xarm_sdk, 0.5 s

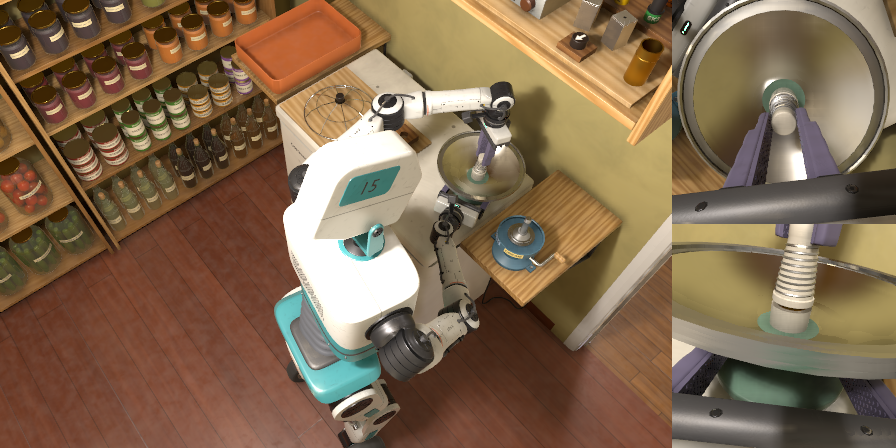R 604 233 29, 83 52 -21, 54 -84 1, 110. L 617 240 145, 0 0 -100, 16 99 0, 29. Base. Camera -261 -577 1582, 22 48 -85, 89 -45 -2
right.set_servo_cartesian([604.3, 233.1, 28.7, 178.3, -78.0, 34.2])
right.set_gripper_position(733)
left.set_servo_cartesian([617.4, 239.5, 144.7, 179.8, 0.2, 170.5])
left.set_gripper_position(193)
base.move(0.0, 0.0, 0.0)

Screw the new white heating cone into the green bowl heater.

right.set_servo_cartesian([604.1, 231.9, 20.0, 180.8, -76.8, 31.8])
right.set_gripper_position(730)
left.set_servo_cartesian([617.4, 239.8, 143.9, 179.8, 0.2, 170.6])
left.set_gripper_position(266)
